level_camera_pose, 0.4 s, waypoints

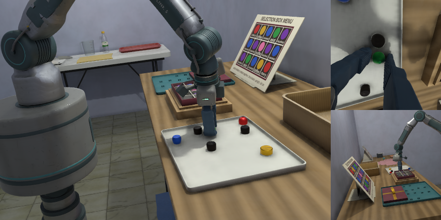R 96 355 832, 6 97 22, 21 -23 95, 32. Base. Camera 376, -4 33 94, 99 11 0
R524589458506597522521477595032 B500500500

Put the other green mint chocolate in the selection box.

R524589458505597522521477595021
